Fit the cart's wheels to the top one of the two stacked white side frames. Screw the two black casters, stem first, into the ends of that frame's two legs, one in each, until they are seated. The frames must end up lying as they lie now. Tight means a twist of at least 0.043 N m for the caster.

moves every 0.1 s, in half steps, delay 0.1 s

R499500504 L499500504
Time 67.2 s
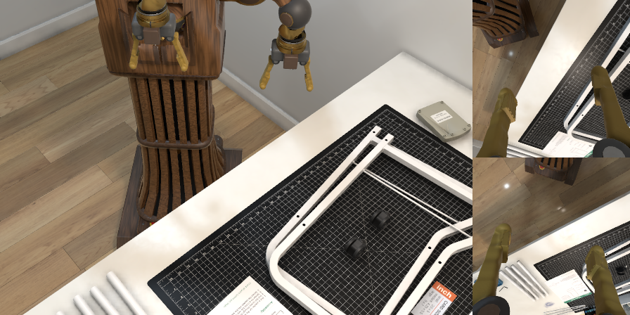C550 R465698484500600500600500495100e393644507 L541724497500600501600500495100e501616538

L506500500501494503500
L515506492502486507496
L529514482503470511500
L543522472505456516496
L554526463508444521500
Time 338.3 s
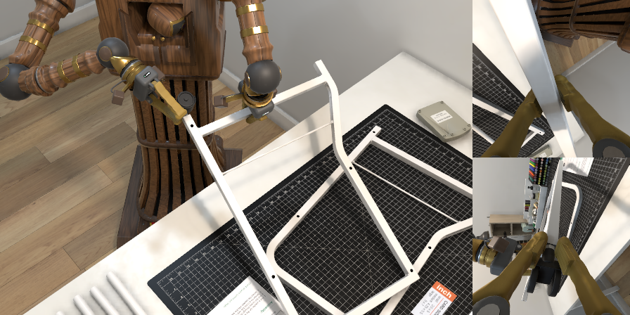C550 R479716461573538443478592533012e371725506 L518728476491591540452461579008e508629515

hold
R508502507509506486500
R510502509514512475500
R510504509514510477500
hold
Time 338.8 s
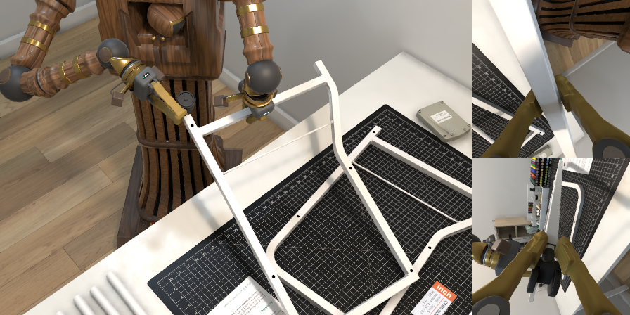C550 R479716462573536442485591538012e372728508 L518728476491591540452461579008e508629515

R508500507501500496500
hold
R508500507
R508500507500500500510
R508500507500500500508
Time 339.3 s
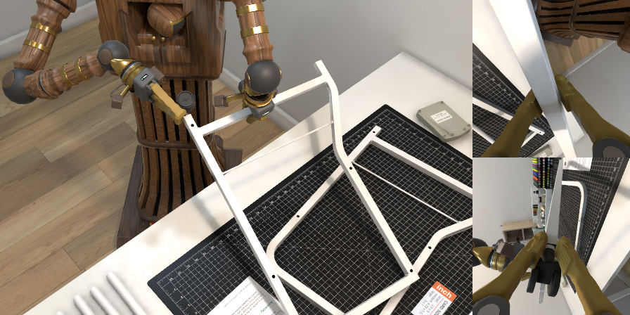C550 R479716462574533441491591541012e373731509 L518728476491591540452461579008e508629515

hold
hold
R504502506503500497500
R504504508518514470500e520552530
R504506508536528440500
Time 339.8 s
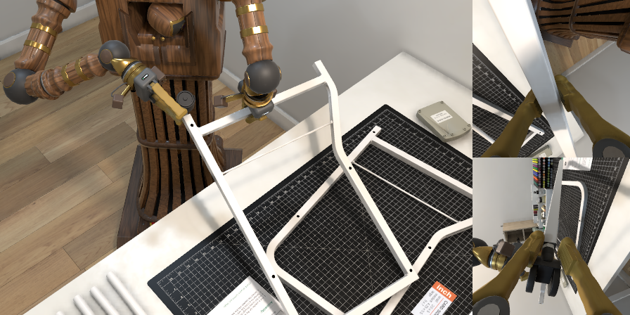C550 R479716462574533441493591541021e373731509 L518728476491591540452461578008e508629515

R505508510549540421497
R506506508549540421500
R506506506534528446490
R504504506516514471500
R504502506505504491505
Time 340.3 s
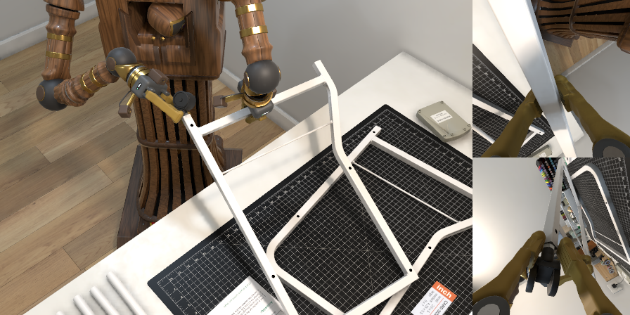C550 R479717462570516430545566560015e386754526 L518728476491591540452461578008e508629515

hold
hold
R503500505499500502500
hold
hold
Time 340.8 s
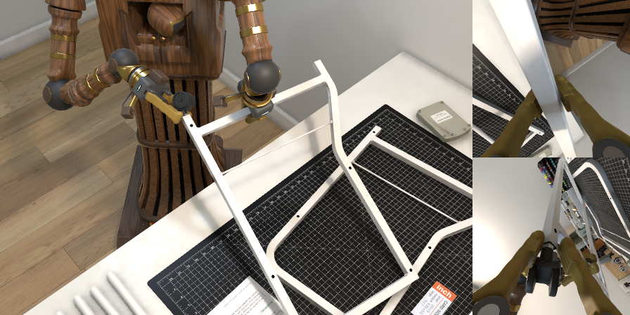C550 R480718463569515429549562561020e388755528 L517728476491591540452461578008e508629515

R501498503
R499496502499498502489
hold
hold
hold
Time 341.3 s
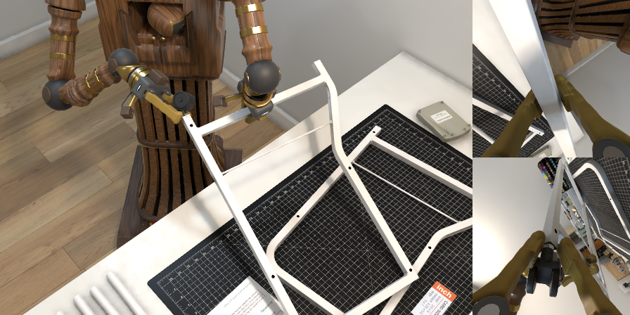C550 R479717462569515429549563561018e387755528 L517728476491591540452461578008e508629515

hold
hold
hold
R504500508508506488496e524512512
R506500508515510480504e553530536
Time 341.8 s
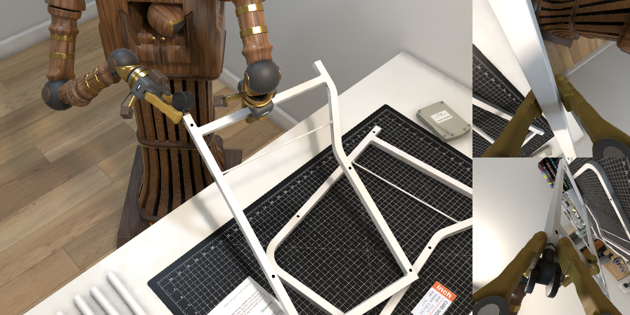C550 R479717462569515429549563561013e387755527 L518728476491591540452461578008e508629515

R506500508515510480500e553530536
Re530514518
hold
hold
hold
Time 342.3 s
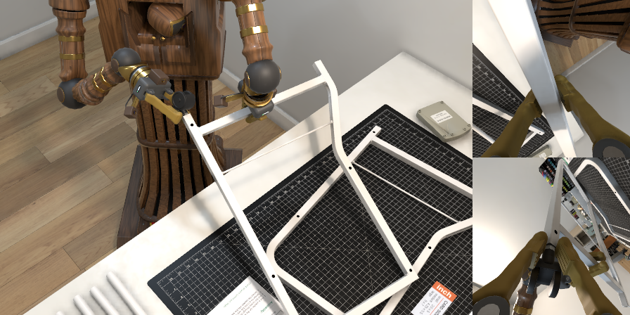C550 R479718462567513427558553562013e395760534 L518728476491591540452461578008e508629515

hold
hold
R504498506506506487500
R506498506512510476500e546518534
R506498506511510478500
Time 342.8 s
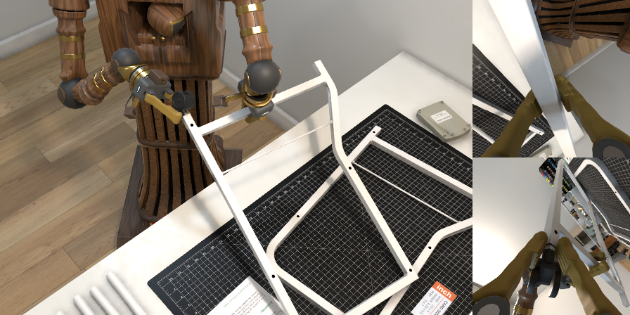C550 R479718462566513426560551562013e396761535 L518728476491591540452461578008e508629515

hold
R504498506
hold
hold
R504496506498500499510
